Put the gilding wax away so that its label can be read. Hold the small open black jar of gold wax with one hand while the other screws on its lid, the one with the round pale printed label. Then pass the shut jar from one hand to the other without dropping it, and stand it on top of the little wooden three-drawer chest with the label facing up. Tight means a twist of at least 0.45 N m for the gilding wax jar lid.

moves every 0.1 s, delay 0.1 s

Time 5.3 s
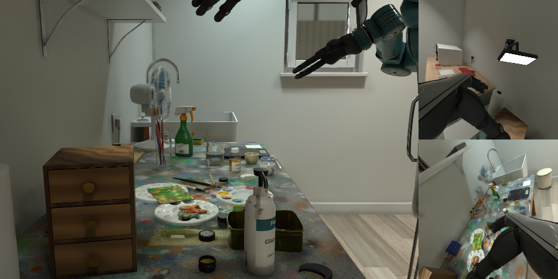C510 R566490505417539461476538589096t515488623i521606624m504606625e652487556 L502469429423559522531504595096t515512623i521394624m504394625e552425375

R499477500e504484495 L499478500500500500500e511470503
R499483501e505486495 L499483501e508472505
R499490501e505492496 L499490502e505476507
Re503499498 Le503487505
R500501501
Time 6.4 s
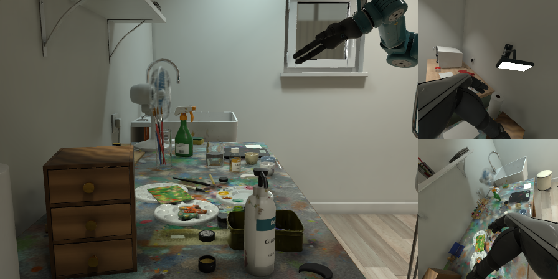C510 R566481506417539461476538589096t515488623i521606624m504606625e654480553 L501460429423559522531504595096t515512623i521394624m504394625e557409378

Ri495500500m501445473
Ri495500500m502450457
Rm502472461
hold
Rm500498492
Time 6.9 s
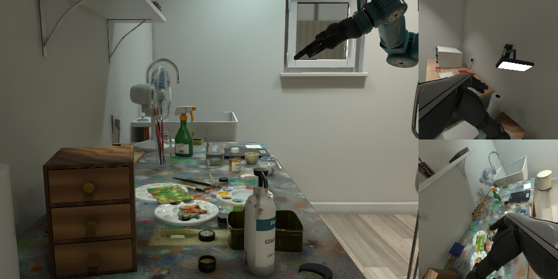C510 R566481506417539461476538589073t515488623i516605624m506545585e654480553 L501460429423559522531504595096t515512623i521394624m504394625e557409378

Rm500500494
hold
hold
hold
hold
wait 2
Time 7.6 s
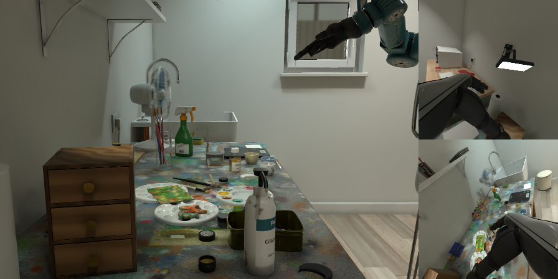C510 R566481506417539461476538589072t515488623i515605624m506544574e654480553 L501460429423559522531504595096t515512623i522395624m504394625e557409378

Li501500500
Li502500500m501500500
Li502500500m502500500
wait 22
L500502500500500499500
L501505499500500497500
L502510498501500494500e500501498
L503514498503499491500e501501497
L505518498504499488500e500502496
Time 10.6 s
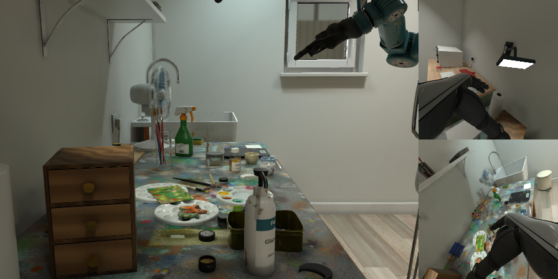C510 R566481506417539461476538589072t515488623i515605624m506544574e654480553 L502462429425563523531502595096t515512623i523394624m506394625e557410377

L507523498504499485500e499503494
L510527498506499483500e499503493
L513529500508499480500e499504492
L517530502510499478500e499505491
L521531505512499476500e498505491
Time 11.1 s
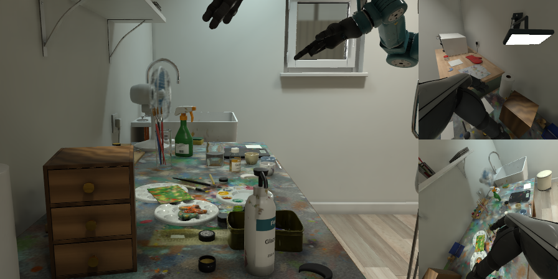C510 R566481506417539461476538589072t515488623i515605624m506544574e654480553 L507475428445578529527484595096t515512623i523394624m506394625e557411374

L524529509515498475500e498506490
L526526514518498474500e497507489
L527521519521497474500e497508488
L527515524524495474500e497509488
L525507529527493474500e497510487
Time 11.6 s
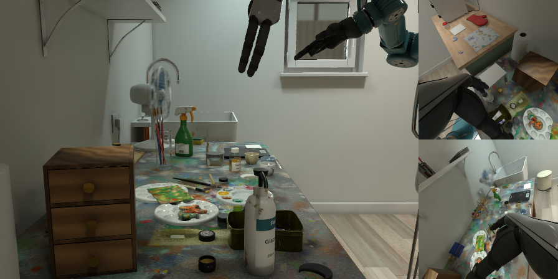C510 R566481506417539461476538589072t515488623i515605624m506544574e654480553 L523490437483582555505445583096t515512623i523394624m506394625e556415368

L521499533530491475500e497511487
L513490535532488477500e497511486
L503483535533485479500e496513486
L491476533534481481500e496514486
L479472528533477482500e496514486
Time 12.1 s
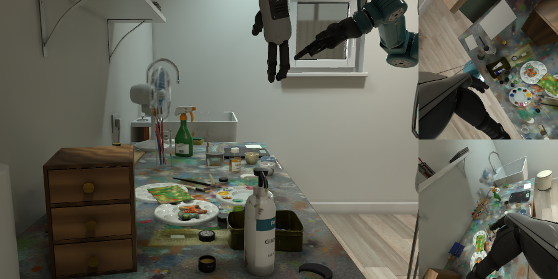C510 R566481506417539461476538589072t515488623i515605624m506544574e654480553 L530486454495548588466417544096t515512623i523394624m506394625e554419363

L466471520532473484500e496514486
L455474510529469485500e496515486
L444480499526466486500e497516487
L438489487522463485500e497516488
L435500475517461485500e497516488
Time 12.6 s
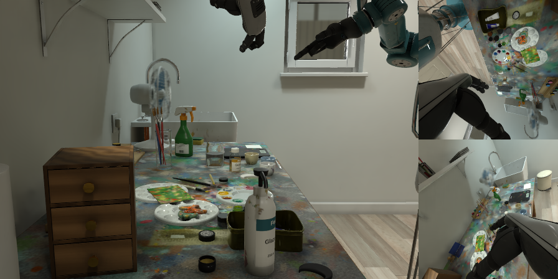C510 R566481506417539461476538589072t515488623i515605624m506544574e654480553 L506471462449501586439429465096t515512623i523394624m506394625e552428355

L437513464512460483500e496517488
L443527455507460481500e496517489
L452540448503461479500e496517490
L465551445499464476500e496517491
L480558444496467473500e496517493
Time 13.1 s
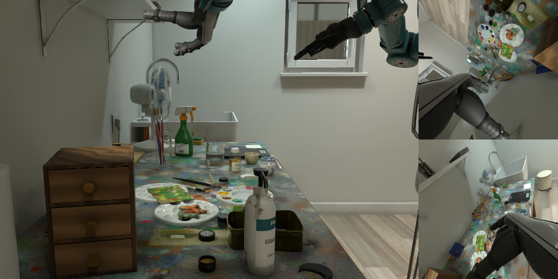C510 R566481506417539461476538589072t515488623i515605624m506544574e654480553 L475483437407516533464454419096t515512623i523394624m506394625e550437350

L495563447493470470500e496516494
L509563452492474469500e496516495
L520559459493479468500e496516495
L528552467494483468500e496515495
L533543477497487469500e495515497
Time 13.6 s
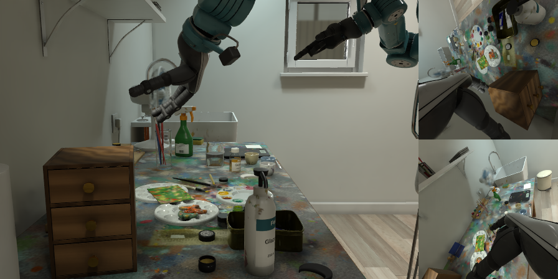C510 R566481506417539461476538589072t515488623i515605624m506544574e654480553 L478517410425565486480459411096t515512623i523394624m506394625e548445347

L534534486499490470500e495515498
L530525494502492472500
L527517502505494475500
L522508507508496478500
L517502511509497481500
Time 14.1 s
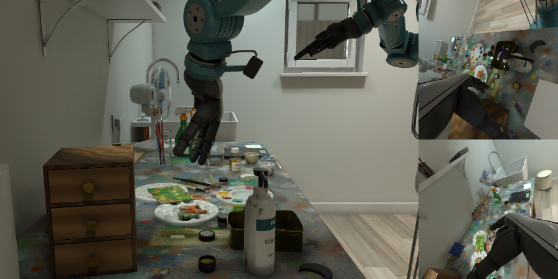C510 R566481506417539461476538589072t515488623i515605624m506544574e654480553 L496532406468593481476473407096t515512623i523394624m506394625e546453346

L513498514510497484500
L509496515510498487500
L505493514511498489500e496507502
L503492514510498491500e496506502
L502492512509499493500e496507502
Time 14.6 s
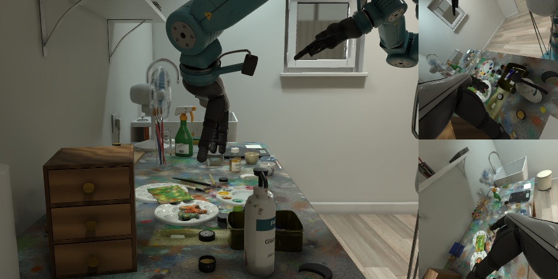C510 R566481506417539461476538589072t515488623i515605624m506544574e654480553 L502530414494600499476497403096t515512623i523394624m506394625e544458346

R500500500 L501492510508499494500e498505501
L500493508507499495500
L500495507505500497500
L500497504503500498500
L500499502
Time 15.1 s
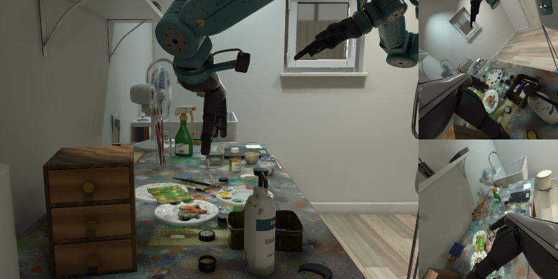C510 R566481506417539461476538589072t515488623i515605624m506544574e654480553 L503527419502599510477511403096t515512623i523394624m506394625e543460347

hold
hold
hold
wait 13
R499509501501497500500t500505502i500489502 L499504499t500495501i500509501m500506500
R497519502503495501500t500511502i500483502 L499509498t500489501i500514501m500511500
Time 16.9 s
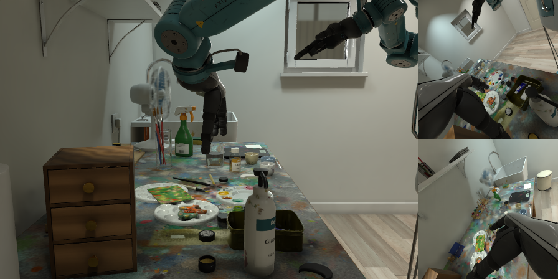C510 R566481506417539460475538589072t515488623i515605624m506544574e655481553 L503527419503599511478512403096t515512623i523395624m506394625e543461347

R496531504505492501500t500511501i500485501 L498514498t500488501i501514500m500512500
R494540504506489501500t500512500i500489500 L498516498t500487500i501511500m500512500
R494547505506487501500t500510500i500489500 L497520497t500488500i500511500m500512500
R495549506507486502500t500511500i500495500 L497524497t500489500i500506500m500512500
R496550506507486502500t500511500i500496500 L496527497t500495500i500504500m500505500
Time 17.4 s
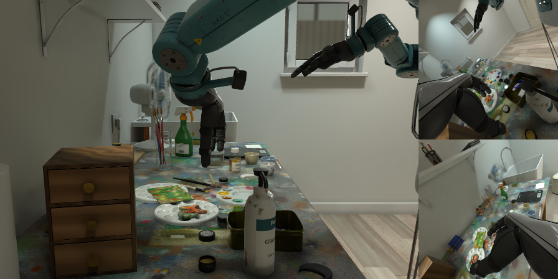C510 R564498507423541451461530587045t515504625i515584626m506544574e663490554 L502534418503599511478512403067t515495624i524414625m506411625e541463348

R496551505507486502500t500501500i500498500 L496529496500500501500t500501500i500501500m501500500
R497551505507486502500t500501500i500494500m500500498e516514497 L496530496t500497500i500503500m500501500
R498551505508486502500t500502500i500498500m500499500e512511497 L497530496t500498500i500501500m500502500
R499551505507486502500m500500501e509515494 L498529497i500501500m500502500
R499551505507487501500t500504500m500500501e508521491 L498529498t500496500i500502500m500503500
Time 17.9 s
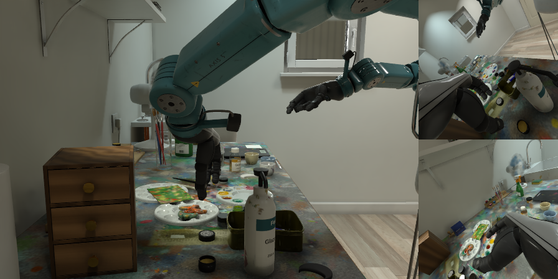C510 R562525509436546439438517577035t515511625i515577626m506544573e673500553 L499549416502599512478512403055t515489624i524419625m506417625e538471350

R500551506507487501500t500502500i500497500e505523489 L499528499t500499500i500499500m500501500
R501550505507487502500t500502499i500496499m500500497e501519490 L499527500i500499500
R502549506507487502500t500501500i500501500m500499500e497513493 L500524500
R502547505506488501500m500500501e490505496 L500521500
R502543505506490501500e484498499 L500518500
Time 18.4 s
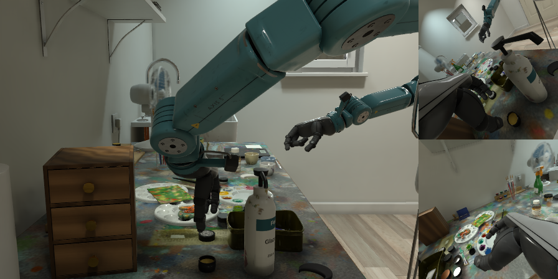C510 R563552511451553431421506561029t515515624i515575625m506543573e674509548 L499564416502599512478512403053t515487624i524419625m506419625e537480353

R501536505505491502500 L500515500
R502528504504493501500 L500512499
R502520503503495500500 L500510500
R501511502502497500500
L500502500
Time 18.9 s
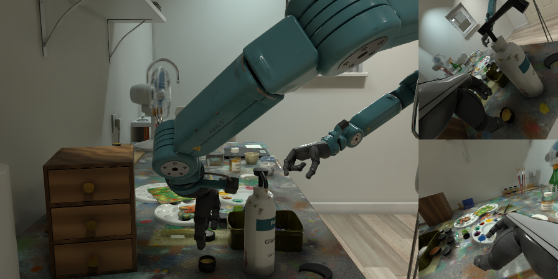C510 R565570513461558428412500548031t515515625i515578626m506544574e665507548 L499572416502599512478512403053t515487624i524419625m506419625e536485355

hold
hold
L500507499
L500514499
L500518499
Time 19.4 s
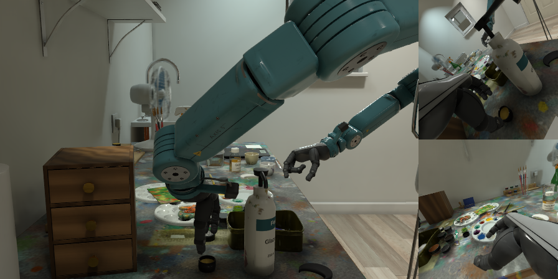C510 R564571514461558428412500548031t515515625i515578626m506544574e665507548 L499575416502599512478512403053t515487624i524419625m506419625e536487356

L500518499
L500517500
L500514500
L500511500
L500508500
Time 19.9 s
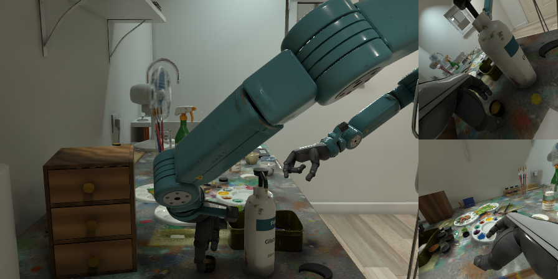C510 R564571514461558428412500548031t515515625i515578626m506544574e665507548 L499583415502599512478512403053t515487624i524419625m506419625e536494359

L500504499
hold
L500500500
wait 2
Lt500495500i500505500m500505500
hold
Li500505500m500505500
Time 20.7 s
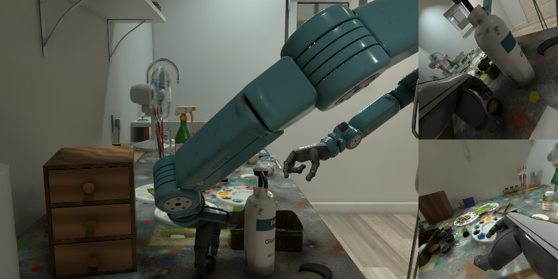C510 R564571514461558428412500548031t515515625i515578626m506544574e665507548 L499584415502599512478512403051t515486624i524420625m506420625e536494359

Lt500496500i500505500m500505500
Lt500496500i500505500m500505500
Lt500496500i500505500m500505500
Lt500496500i500505500m500505500
Lt500496500i500505500m500505500
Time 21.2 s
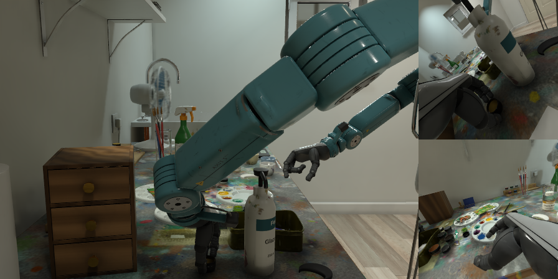C510 R564571514461558428412500548031t515515625i515578626m506544574e665507548 L499584415502599512478512403036t516480624i524428625m506429625e536494359

Lt499496500i500505500m500505500
Lt499495500i500505500m500505500
Lt499500500i500500499m500505500
Lm500505500
Lt501493499i499504499m500502499
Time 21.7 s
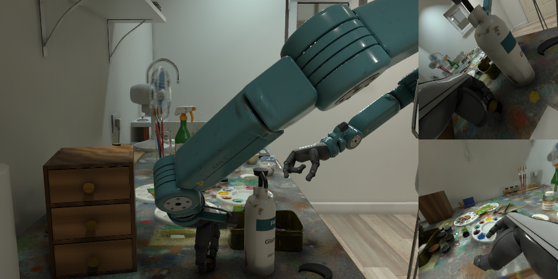C510 R564571514461558428412500548031t515515625i515578626m506544574e665507548 L499584415502599512478512403028t515477625i524433626m506435626e536494359

Lt501488497i499506499m500502498
Lt501491498i500504500m500501499
Lt501491498i500505499
Lt501491498i499506499m500504498
Lt501490498
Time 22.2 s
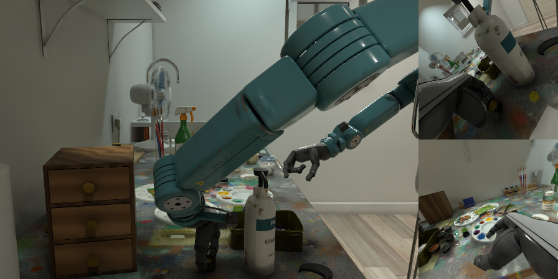C510 R564571514461558428412500548031t515515625i515578626m506544574e665507548 L499584415502599512478512403026t515475624i524433625m506436626e536494359

hold
L500499501m500503499
L499490501
L498479502
L497465503
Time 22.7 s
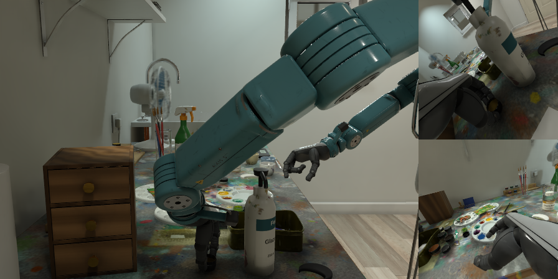C510 R564571514461558428412500548031t515515625i515578626m506544574e665507548 L499582416502599512477512403025t515475624i524433626m506436625e536493359

L498455506
L500450511501500499500
L503452519502499499500
L509463531503499499500
L515475542504499499500
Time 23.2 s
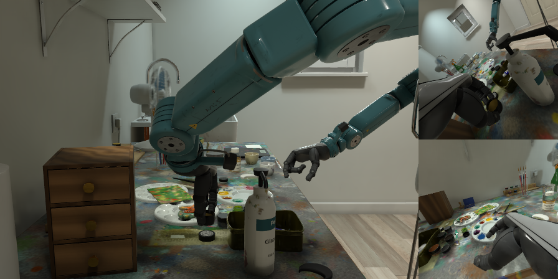C510 R564571514461558428412500548031t515515625i515578626m506544574e665507548 L499558422502599513479513403025t515475624i524433626m506436625e536479353

R500500500 L519485548504498499500
L521493549504497499500
L524497549504498499500
L527500548504498499500
L532504545t501489498i499508498e493514516
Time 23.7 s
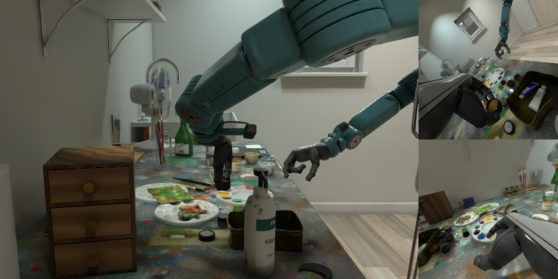C510 R565571514461558428412500548031t515515625i515578626m506544574e665507548 L510552447503598519482520404025t515475624i524433626m506436625e534486359

L536508542501498500500i499507498
L538510540t501488498i499508498m500504499
L539511538t501487497
L539512537500498500500t501486497i499509498
L540512537
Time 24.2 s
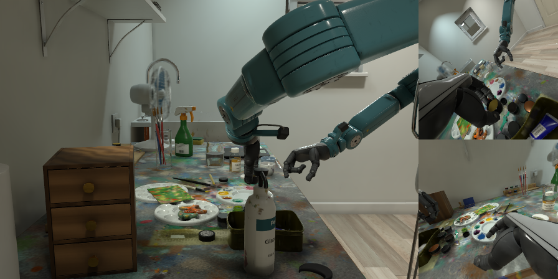C510 R565571514461558428412500548031t515515625i515578626m506544574e665507548 L527557467503598520484521403025t515475625i524434625m506436625e531493367

L540512537500498500500
L539513537t502487497
L536518536499499501500
L533524533497499501500
L525530527496499501500
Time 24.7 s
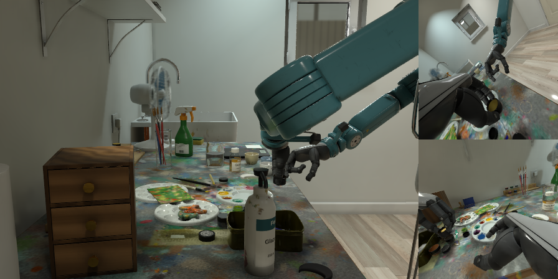C510 R565571514461558428412500548031t515515625i515578626m506544574e665507548 L547564487502598519486520403025t515475625i524434626m506436625e532509384

L517533521495499501500
L510532513496500501500
L506527508497500500500
L503521503
L502514501t502489498i498508498
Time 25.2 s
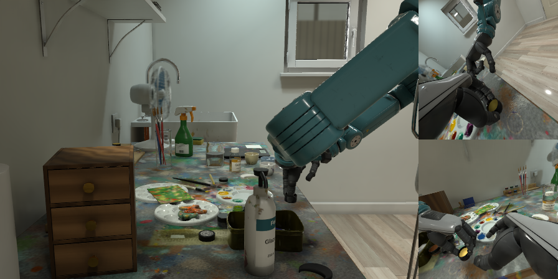C510 R565571514461558428412500548031t515515625i515578626m506544574e665507548 L556581497502599512487512402025t515475625i524434626m506436625e539521398

L500508500t502491498i498507498m500502499
hold
Li499507498
Lt502488497m500503499
Lt502490498m500502499
Lt501495499i500503499m500501500
Lt500501500i499500500m500501500
Lt500501500i500499500m500499500
Lt500502500i500499500m500498500
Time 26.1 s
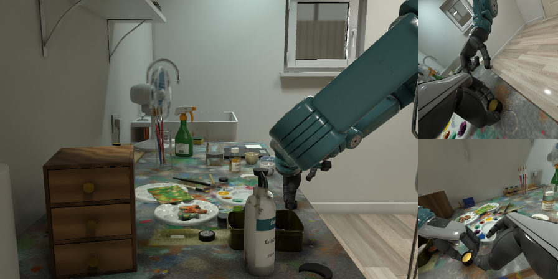C510 R565571514461558428412500548031t515515625i515578626m506544574e665507548 L556584497502599512487512402028t515477625i524432626m506435625e540522398

Lt500502500i500498500m500497500
Lt500503500i500497500m500497500
Lt500507500i500492500m500490500
Lt500511500i500488500m500486500
Lt500508500
Lt500504500
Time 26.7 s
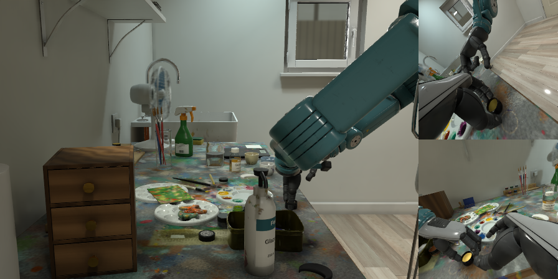C510 R565571514461558428412500548031t515515625i515578626m506544574e665507548 L556584497502599512487512402044t515484625i524424626m506425626e540522398

hold
hold
R500500499 L500495500
R499501498 L500486500
R499502497 L497474498501500500500
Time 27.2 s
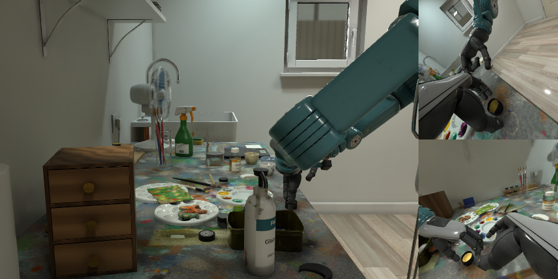C510 R564571513461558428412500548031t515515625i515578626m506544574e665507548 L556581497502599512487512402054t515488625i524419626m506419625e539521398

R499502497 L493465494502501500500
R498501497 L485462487504503500500
R498502496 L475466479507505499500
R498502496 L467473473507506498500
R498502495 L462482470504506499500
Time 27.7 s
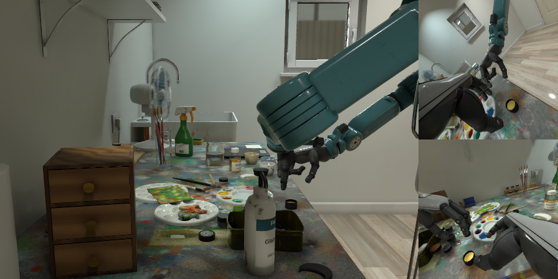C510 R564572512461558428412500548031t515515625i515578626m506544574e664508547 L548565490503598519482520404054t515488625i524419626m506419625e533512390

R498502495 L459490469500505500500
R498503495 L458496469497505500500
R498503496 L458499469496506501500
R498503495 L457499470496506501500
R498502495 L458500469495505501500
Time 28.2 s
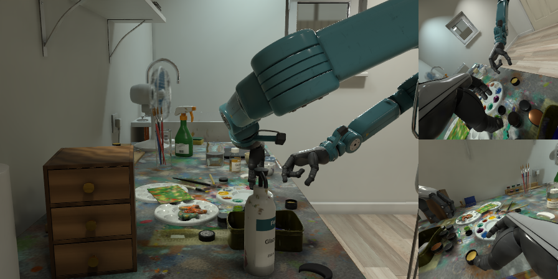C510 R563573509461558428412500548031t515515625i515578626m506544574e664511545 L524561472504599517472517406054t515488625i524419626m506419625e529498376

R498502495 L458500469495505501500e498491496
R498502496 L459503469494505502500
R499502497 L461507470494505502500
R499501497 L467514472494504502500
R499501497 L476519476494502502500
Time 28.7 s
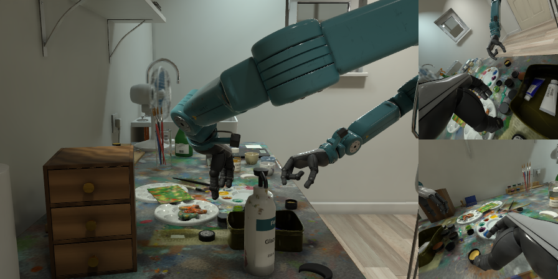C510 R562574507461558428412500548031t515515625i515578626m506544574e663512544 L505563457503600508464509407054t515488625i524419626m506419625e528495375

R499501497 L484521481494500503500
R499502498 L489519486495500502500
R499501498 L494514492497500501500
L498507496
hold
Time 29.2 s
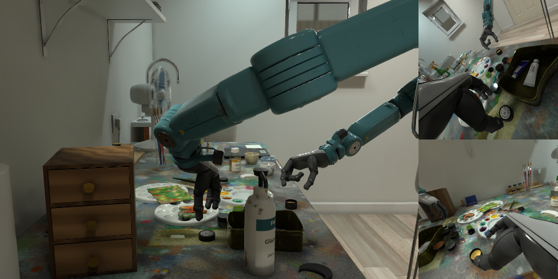C510 R561574506461558428412500548031t515515625i515578626m506544574e663514543 L499572449500600501463501407054t515488625i524419626m506419625e529498377

L500499500
hold
hold
hold
R499506498 L500509499
R498512495 L500517499
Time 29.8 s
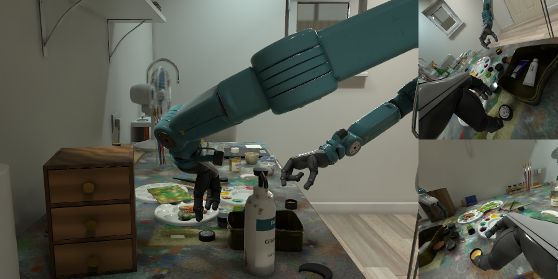C510 R561575506461558428412500548031t515515625i515578626m506544574e663514543 L499572449500600500463500407054t515488625i524419626m506419625e529498377

R497515494 L500521499
R497514495 L500520500
R498512495 L500517500
R498510496 L500513500
L500507500
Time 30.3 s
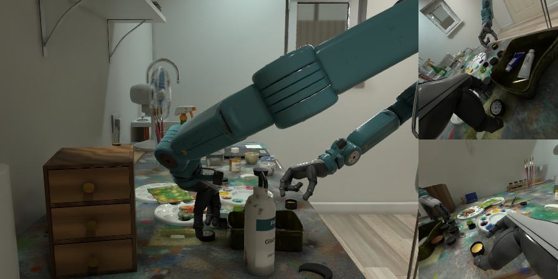C510 R560582503461558428412500548031t515515625i515578626m506544575e660518538 L499583448500600500463500407054t515488625i524419626m506419625e530504381

hold
L500500500
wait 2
L500501500
L500502500
L500503500
L500503500
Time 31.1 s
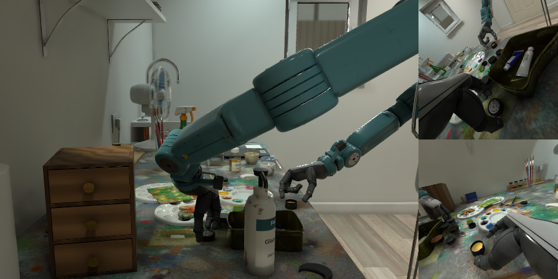C510 R560582503461558428412500548031t515515625i515578626m506544574e660518538 L499584449500600500463500407054t515488625i524419626m506419625e530504381

L500503500
L500503500
L500503500
L500503500
L500503500
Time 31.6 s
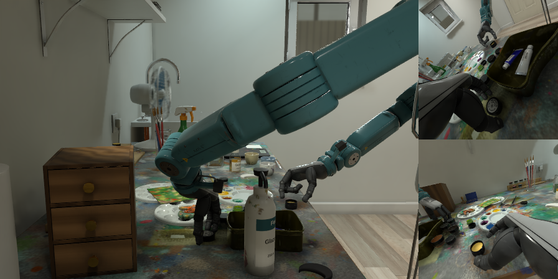C510 R560582503461558428412500548031t515515625i515578626m506544574e660518538 L499585449500600501463500407054t515488625i524419626m506419625e531505382

L500500500m500499500
Lt500499500
hold
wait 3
L501500500t500495500i500505500m500505500
L501499501
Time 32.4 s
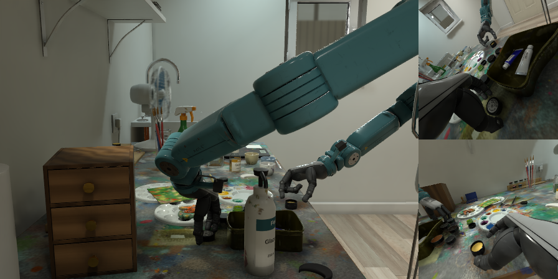C510 R560582503461558428412500548031t515515625i515578626m506544575e660518538 L499585449500600500463500407054t515488625i524419626m506419625e531505382

L500499500499500501500t500495500i500505500m500505500
Lt500496500i500505500m500505500
L500500500500500500500t500496500i500506500m500505500
Lt500496500i500506500m500505500
Lt500496500i500506500m500505500
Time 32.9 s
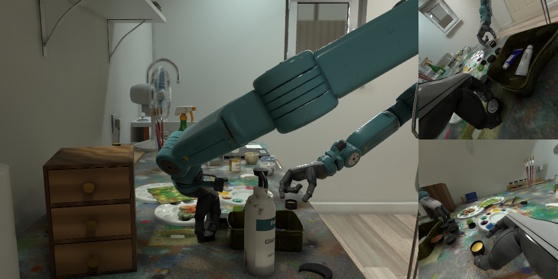C510 R560582503461558428412500548031t515515625i515578626m506544575e660518538 L499585449500600500463500407037t515480625i524429626m506428625e530505382

Lt500495500i500506500m500505500
Lt500500499i500501500m500505500
Lm500505500
Lt500497499i500503499m500500499
Lt501480496i499511497m500506497
